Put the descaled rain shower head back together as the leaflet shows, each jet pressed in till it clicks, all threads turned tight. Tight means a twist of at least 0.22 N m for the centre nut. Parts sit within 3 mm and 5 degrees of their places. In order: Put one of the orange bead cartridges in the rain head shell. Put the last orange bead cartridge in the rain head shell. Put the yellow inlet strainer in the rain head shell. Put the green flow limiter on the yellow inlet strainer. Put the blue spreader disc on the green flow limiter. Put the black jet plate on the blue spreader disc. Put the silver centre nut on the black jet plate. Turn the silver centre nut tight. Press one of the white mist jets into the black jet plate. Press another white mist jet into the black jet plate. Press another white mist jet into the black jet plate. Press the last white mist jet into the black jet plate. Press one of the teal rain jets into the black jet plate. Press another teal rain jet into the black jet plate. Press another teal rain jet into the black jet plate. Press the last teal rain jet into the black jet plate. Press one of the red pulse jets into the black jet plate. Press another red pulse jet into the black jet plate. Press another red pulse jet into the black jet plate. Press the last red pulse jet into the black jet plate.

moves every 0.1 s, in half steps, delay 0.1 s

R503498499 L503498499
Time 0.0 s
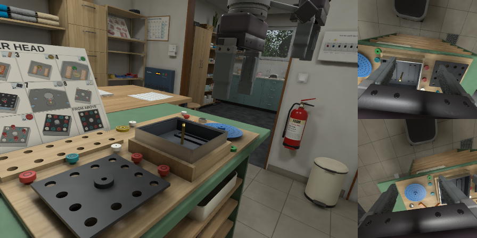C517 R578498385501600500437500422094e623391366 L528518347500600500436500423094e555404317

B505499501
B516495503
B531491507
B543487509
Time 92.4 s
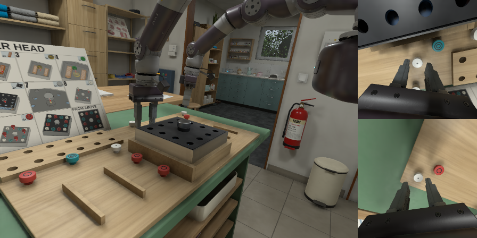C517 R511553476491600500499500400038e562459438 L478559405501600500413501450036e513454367

L501518498
L503510499
hold
L501500498500500500476
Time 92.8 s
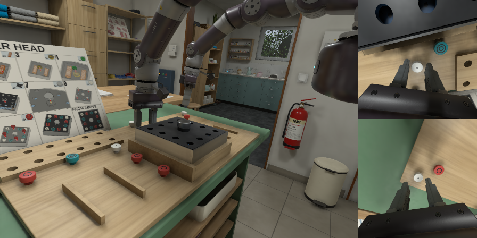C517 R511553476491600500499500400038e562459438 L478563405501600500413501450036e512458367

L501498498
hold
hold
L501494498
L501472496
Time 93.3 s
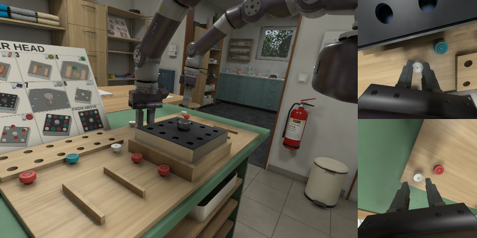C517 R511553476491600500499500400038e562459438 L478563405501600500413501450024e512458368

L505444493
L516418478
R503498497 L531406460
L548416436
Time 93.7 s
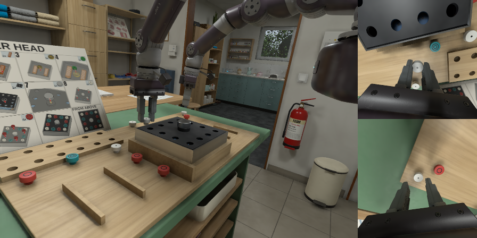C517 R511554476491600500499500400038e562459438 L480550403500600501413501450024e514448366

L561440418
L568462405
L571478400
L572488398
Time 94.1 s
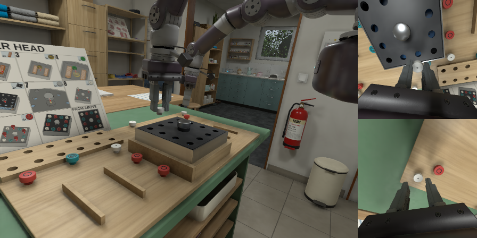C517 R511553476491600500499500400038e562459438 L490539388500600501413501450024e520427357

L571494400
L571502402
L566510411
L548518436
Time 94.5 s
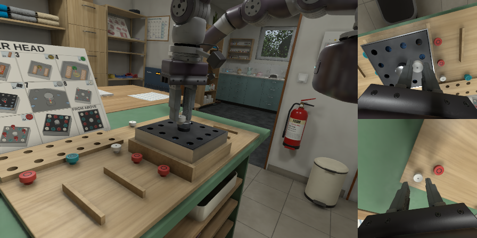C517 R511553476491600500499500400038e562459438 L505538367500600501413501450024e526417347

L527526465
L511526487
L504520495
hold
